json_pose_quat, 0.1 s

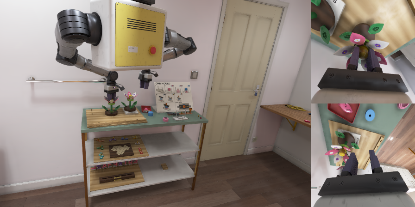R 277 -344 959, -2 10 -99, -100 -7 1, 33. L 402 -141 864, 0 0 -100, -12 99 0, 23. Base. Camera -726 519 1280, 67 -67 -32, -68 -72 8
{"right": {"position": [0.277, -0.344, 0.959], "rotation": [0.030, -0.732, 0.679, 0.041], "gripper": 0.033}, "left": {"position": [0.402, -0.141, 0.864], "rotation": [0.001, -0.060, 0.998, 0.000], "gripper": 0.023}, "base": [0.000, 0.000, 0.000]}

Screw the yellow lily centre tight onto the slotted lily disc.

{"right": {"position": [0.276, -0.344, 0.959]}, "left": {"rotation": [0.001, -0.146, 0.989, 0.000], "gripper": 0.038}}
